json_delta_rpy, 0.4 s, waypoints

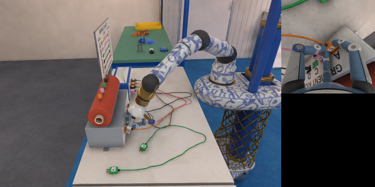R 624 406 901, 41 3 -91, 89 21 41, 18, tips 0 -14 135, 22 7 145, -13 0 143. Base. Camera 540 1116 1500, 3 -86 -50, -100 -1 -4

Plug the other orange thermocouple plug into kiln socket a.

{"arm": {"position": {"x": -3.4, "y": -1.1, "z": -0.7}, "rotation": {"roll": -0.1, "pitch": -0.7, "yaw": 1.2}, "grip": 0.02, "thumb": {"thumb_x": 0.0, "thumb_y": 3.3, "thumb_z": -0.9}, "index": {"index_x": -18.2, "index_y": -2.4, "index_z": -7.0}, "middle": {"middle_x": 17.0, "middle_y": -1.2, "middle_z": -9.0}}, "base": {"forward": 0.3, "left": 0.1, "turn_left": 0.0}}
